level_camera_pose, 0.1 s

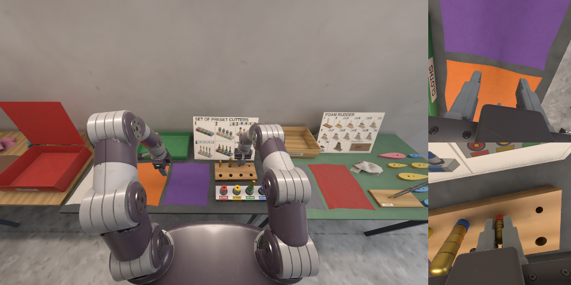R 167 765 512, 0 100 1, 100 0 -1, 13. L -258 669 408, 1 100 0, -1 0 -100, 52. Base. Head 0 48. Camera 838, 0 74 67, 100 0 0
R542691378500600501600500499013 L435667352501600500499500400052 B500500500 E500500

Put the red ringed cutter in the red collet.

R542685378500600500600500499000
